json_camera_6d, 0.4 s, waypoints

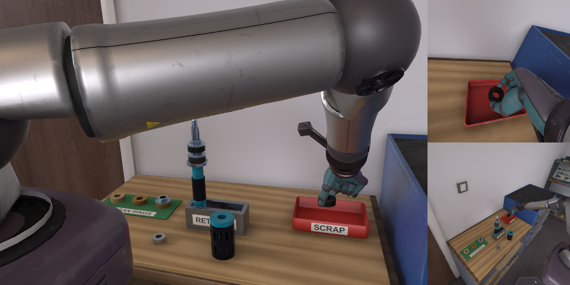R 276 132 822, -21 82 54, 72 -24 65, 22, tips 15 21 124, 15 72 125, 7 45 63, -10 42 56, -22 41 51. Base. Camera 466, -5 -95 -30
{"arm": {"position": [0.276, 0.132, 0.822], "rotation": [-0.658, -0.525, 0.540, 0.723, -0.240, 0.648], "gripper": 0.022, "thumb": [0.015, 0.021, 0.124], "index": [0.015, 0.072, 0.125], "middle": [0.007, 0.045, 0.063], "ring": [-0.010, 0.042, 0.056], "little": [-0.022, 0.041, 0.051]}, "base": [0.000, 0.000, 0.000]}

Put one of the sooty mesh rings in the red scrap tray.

{"arm": {"position": [0.274, 0.143, 0.828], "rotation": [-0.658, -0.525, 0.540, 0.723, -0.240, 0.648], "gripper": 0.007, "thumb": [0.015, 0.032, 0.122], "index": [0.016, 0.061, 0.123], "middle": [0.007, 0.045, 0.063], "ring": [-0.011, 0.042, 0.057], "little": [-0.022, 0.041, 0.051]}, "base": [0.000, 0.000, 0.000]}
